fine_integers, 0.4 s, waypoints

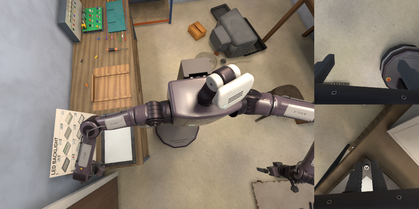R 307 -657 811, 0 0 -100, -66 -75 0, 15. L 439 455 897, 0 0 -100, 0 -100 0, 110. Base. Camera 228 -206 1903, -29 0 -96, 12 99 -3
30734,-65666,81116,29385,-11012,-5,1467,43904,45510,89700,31415,-1,-34,11000,0,0,0

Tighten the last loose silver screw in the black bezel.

30764,-65626,81115,31281,2574,-32,1467,43912,45492,89703,31415,-1,-37,11000,1,0,0
